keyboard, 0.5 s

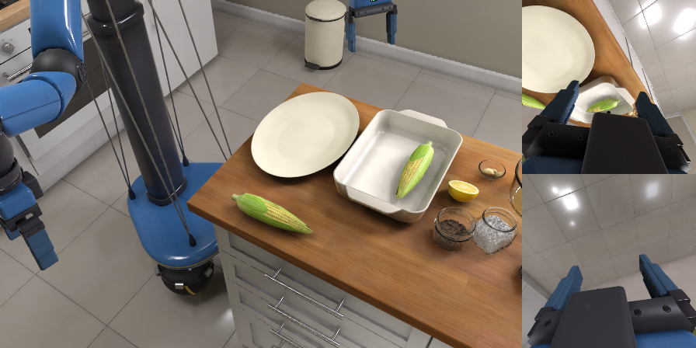R -402 593 430, 1 99 -15, 76 -11 -64, 94. L 245 638 1052, 10 96 -28, 98 -4 21, 94. Camera 836, -4 72 69, 100 6 0

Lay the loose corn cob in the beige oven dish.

R> d21 f7 w3 k1 e3 l2 x16 L> d5 f5 s5 k1 e7 l2 x30
